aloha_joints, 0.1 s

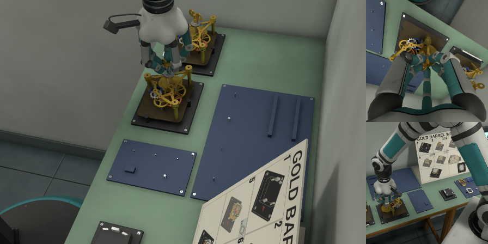R joints -4 31 113 0 35 -25, 543 36 101, 0 0 -100, 87 49 0, 22, tips 0 -19 147, 18 -6 147, 11 16 147, -11 15 146, -18 -6 146. Torso joints 768. Base. Camera 421 -609 711, 14 61 -78, 95 -30 -6
[-0.074, 0.548, 1.976, -0.004, 0.616, -0.439, 0.14, 0.000, -0.019, 0.147, 0.018, -0.006, 0.147, 0.011, 0.016, 0.147, -0.011, 0.015, 0.146, -0.018, -0.006, 0.146, 0.768, 0.000, 0.000, 0.000]

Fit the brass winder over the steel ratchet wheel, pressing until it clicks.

[-0.073, 0.544, 1.973, -0.003, 0.624, -0.439, 0.14, 0.000, -0.019, 0.147, 0.018, -0.006, 0.146, 0.011, 0.015, 0.147, -0.011, 0.016, 0.146, -0.018, -0.006, 0.146, 0.768, 0.000, 0.000, 0.000]
